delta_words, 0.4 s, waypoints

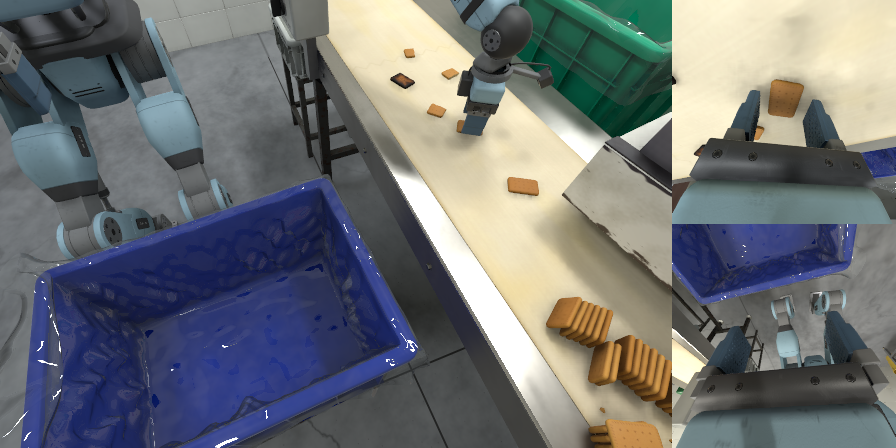R -393 227 310, 0 100 0, -94 0 -34, 94. L 270 473 566, 0 100 0, -26 0 -97, 55. Camera 1301, -3 84 55, 100 3 0

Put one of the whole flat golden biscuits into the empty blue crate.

R right 0 L down 17 tipaway 0
